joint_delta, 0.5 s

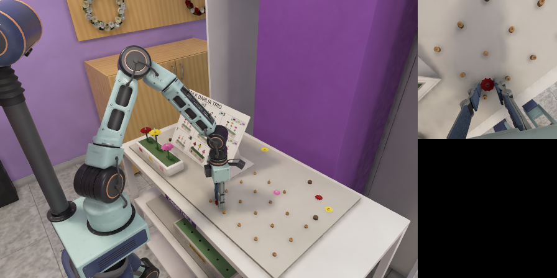R joints -27 35 -49 124 43 39 -23, 408 -98 36, 0 0 -100, -48 -88 0, 37. Torso joints 373. Base. Camera -136 -698 819, 55 65 -53, 75 -66 -4

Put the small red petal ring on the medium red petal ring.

R470488467498485522514493 B500500500
